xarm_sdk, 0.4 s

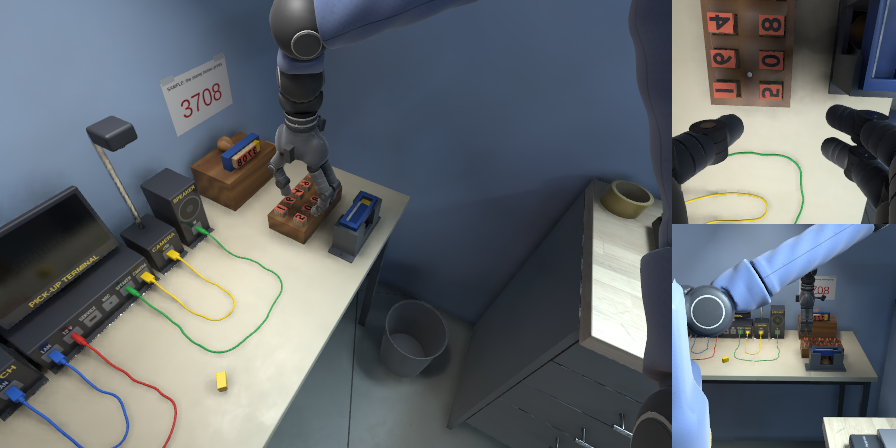R 572 -638 155, 0 0 -100, -99 17 0, 67, tips 0 -46 177, 15 44 178, -15 44 178. Base. Camera 344 -139 665, 19 -65 -74, -94 -34 6
arm.set_servo_cartesian([571.6, -638.1, 155.0, 179.9, 0.1, -99.9])
arm.set_gripper_position(375)
arm.move_thumb(0.0, -45.6, 176.7)
arm.move_index(15.2, 44.1, 178.0)
arm.move_middle(-15.2, 44.1, 178.0)
base.move(0.0, 0.0, 0.0)

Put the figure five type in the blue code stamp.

arm.set_servo_cartesian([582.1, -646.5, 130.1, 179.9, 0.1, -99.2])
arm.set_gripper_position(219)
arm.move_thumb(0.0, -28.9, 175.3)
arm.move_index(15.2, 29.7, 177.1)
arm.move_middle(-15.2, 29.7, 177.1)
base.move(0.0, 0.1, 0.0)
